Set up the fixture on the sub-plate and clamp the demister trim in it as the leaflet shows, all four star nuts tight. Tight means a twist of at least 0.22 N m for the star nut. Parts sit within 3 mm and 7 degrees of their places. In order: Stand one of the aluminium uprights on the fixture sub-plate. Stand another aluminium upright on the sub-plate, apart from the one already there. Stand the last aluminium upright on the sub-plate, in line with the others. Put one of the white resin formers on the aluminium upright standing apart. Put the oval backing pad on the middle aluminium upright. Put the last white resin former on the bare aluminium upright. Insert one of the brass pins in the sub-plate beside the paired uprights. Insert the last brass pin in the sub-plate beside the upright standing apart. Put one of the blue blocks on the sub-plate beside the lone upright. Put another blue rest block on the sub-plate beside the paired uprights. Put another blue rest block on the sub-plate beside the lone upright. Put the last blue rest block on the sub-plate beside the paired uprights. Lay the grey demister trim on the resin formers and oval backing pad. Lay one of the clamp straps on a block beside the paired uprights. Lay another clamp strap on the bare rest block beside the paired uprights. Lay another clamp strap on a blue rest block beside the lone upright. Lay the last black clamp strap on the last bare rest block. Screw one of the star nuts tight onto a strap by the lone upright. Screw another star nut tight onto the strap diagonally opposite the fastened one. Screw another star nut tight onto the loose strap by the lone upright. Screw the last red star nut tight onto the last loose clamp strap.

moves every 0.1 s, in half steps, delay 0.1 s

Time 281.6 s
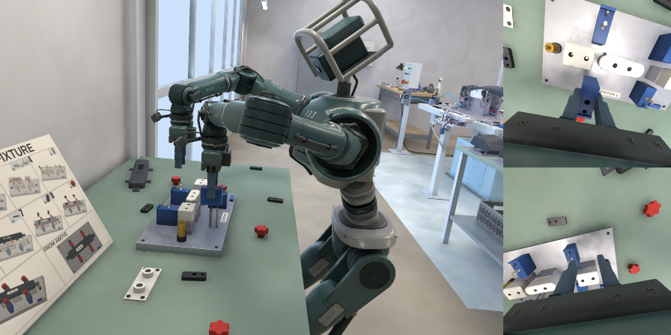C516 R450588548500600499506500600038e494524609 L480593497500600499505501600025e508530429

L500524500
L500538500
L500544500
L500544500
L500542500
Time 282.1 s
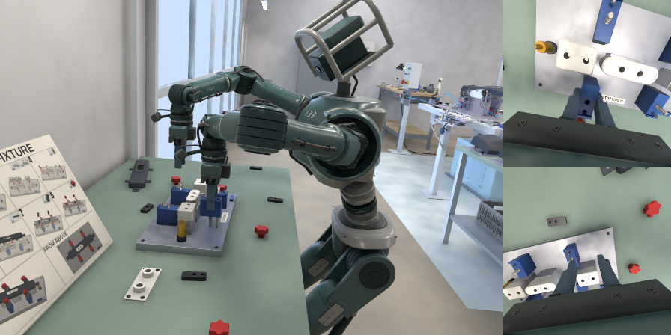C516 R450588548500600499506500600038e494524609 L480602497500600499505501600025e506533429

L500542500e493512502
L500530500e495506503
L500516500
L500506500
L500502500
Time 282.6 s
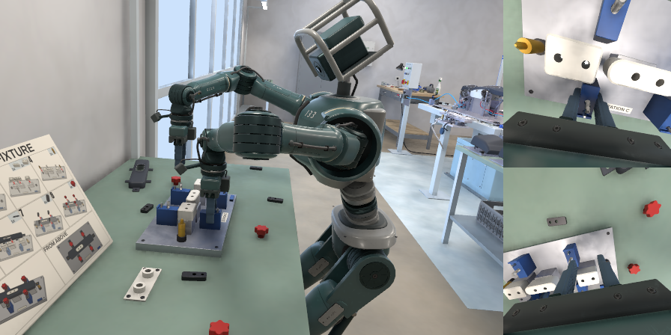C516 R451588548500600500506500600038e494524609 L480610497500600499505501600025e505536430

hold
hold
L500502500500500500513
hold
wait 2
L500490500
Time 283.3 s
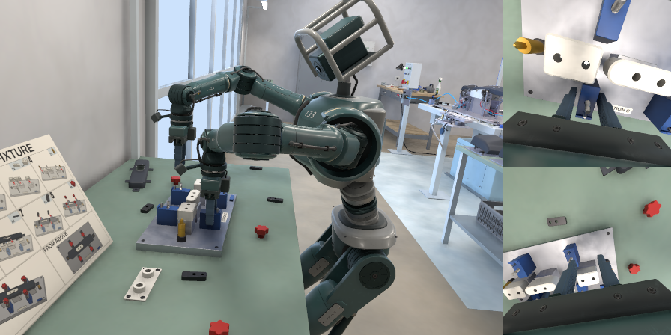C516 R450588548500600500506500600038e494524609 L480610497500600499505501600038e505536430

L500474500
L500452500
L500426500
L500426500500502498500
L500450500
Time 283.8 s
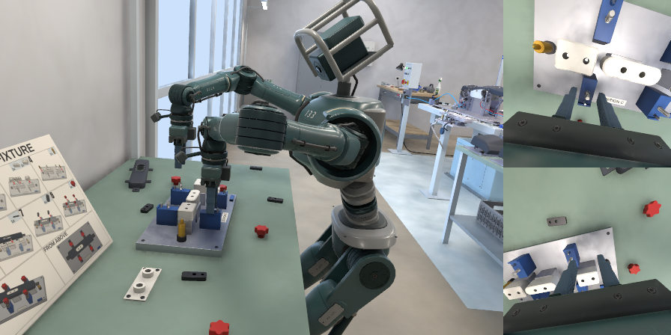C516 R450588548500600500506500600038e494524609 L480600497500600499505501600038e507533429

L500472500500500500500e506482499
hold
hold
hold
hold
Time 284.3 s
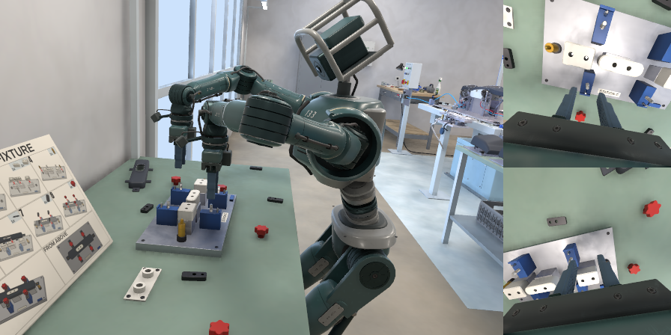C516 R450588548500600500506500600038e494523609 L480592497500600499505501600038e508529429

B499499502
B498499509
B496498518
B493497527
B491495536
B489494545
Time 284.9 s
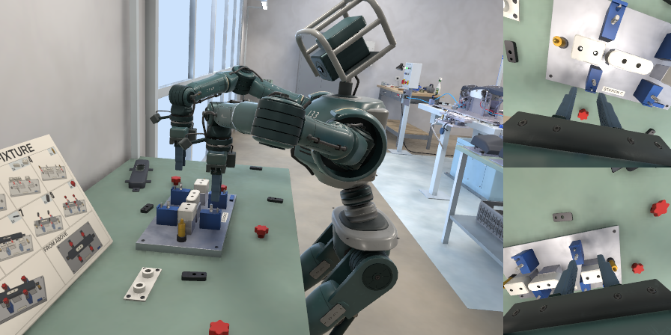C516 R452588542501600500500500600038e492523606 L484592493500600499500501600038e516529427

B487493553
B485493559
B484492565
B483491570
R500500500 B482490574
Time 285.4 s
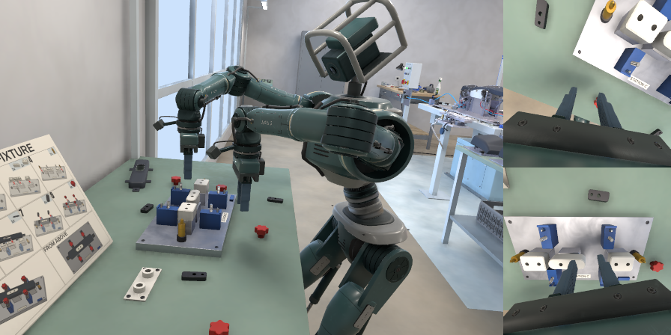C516 R462588520501600500480500598038e488523591 L503592479500600499479501598038e548529420

B482489578
B481489579
B481490578
B481490579
B482490575
